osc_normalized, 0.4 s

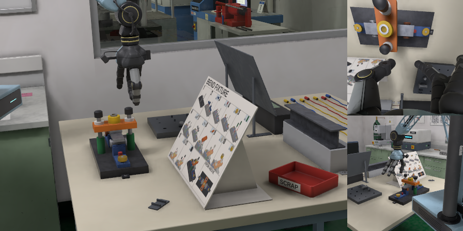R 633 90 195, 1 0 -100, -36 93 0, 50, tips 0 -38 176, 30 125 157, 0 36 178, -30 125 157. Base. Camera 1009 -1709 642, -13 95 -27, 99 12 -4

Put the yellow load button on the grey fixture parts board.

[-0.279, -0.430, 0.008, 0.007, -0.014, 0.002, 0.35, 0.000, 0.000, 0.000, 0.000, 0.000, 0.000, 0.000, 0.000, 0.000, 0.000, 0.000, 0.000, 0.000, 0.000, 0.000]
